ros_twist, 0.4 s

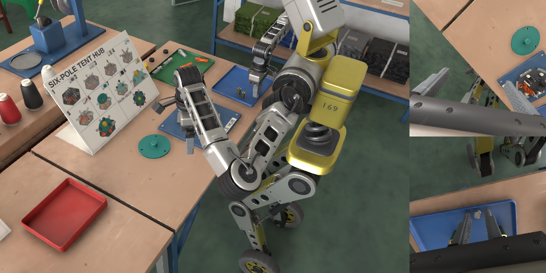R 254 -185 29, -6 0 -100, 2 100 0, 26. L 271 377 240, 0 0 -100, 60 -80 0, 110. Base. Camera -110 1018 997, 32 -63 -71, -87 -48 4

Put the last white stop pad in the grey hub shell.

right_twist: {linear: {x: -0.001, y: 0.000, z: -0.014}, angular: {x: 0.01, y: -0.11, z: 0.00}}
right_gripper: {position: 0.026}
left_twist: {linear: {x: 0.000, y: 0.000, z: 0.000}, angular: {x: 0.00, y: 0.00, z: 0.00}}
left_gripper: {position: 0.110}
cmd_vel: {linear: {x: 0.000, y: 0.000}, angular: {z: 0.000}}
